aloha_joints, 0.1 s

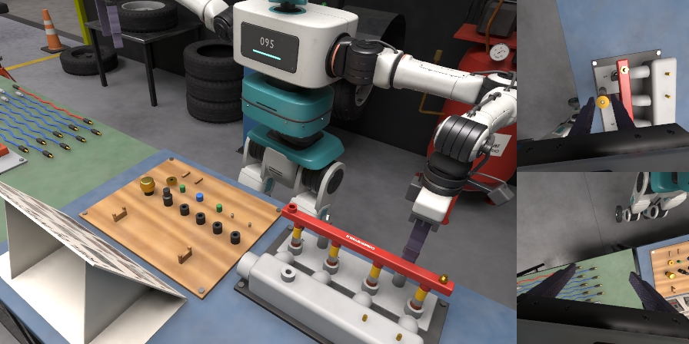R joints 163 75 -133 97 -70 116 -145, 349 -460 307, 0 0 -100, 26 97 0, 128. L joints 84 98 -79 101 92 -95 -79, 328 554 115, 0 0 -100, 99 13 0, 38. Torso joints 387. Base. Camera 897 636 651, -61 -53 -60, -67 74 4
[1.466, 1.704, -1.379, 1.759, 1.601, -1.656, -1.384, 0.30, 2.837, 1.303, -2.321, 1.696, -1.217, 2.016, -2.523, 1.00, 0.387, 0.000, 0.000, 0.000]

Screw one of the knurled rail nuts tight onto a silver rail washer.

[1.442, 1.705, -1.357, 1.759, 1.604, -1.653, -0.909, 0.30, 2.838, 1.302, -2.320, 1.695, -1.216, 2.017, -2.523, 1.00, 0.387, 0.000, 0.000, 0.000]
